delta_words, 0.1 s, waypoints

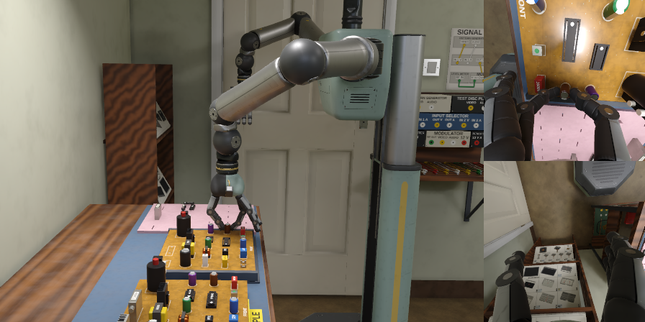R 12 214 1995, 0 100 0, 0 0 -100, 126, tips 0 -75 145, 23 74 147, 0 74 147, -23 74 147. L -33 427 1265, 1 100 0, -100 1 -1, 12, tips 0 16 144, 23 -81 144, 0 -13 146, -23 -87 141. Base. Camera 1237, 0 19 98, 100 -1 0

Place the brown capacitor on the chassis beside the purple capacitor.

R right 0 tipaway 0 L near 1 open 1t500500500i500500500m500500500r500498499 B500500500
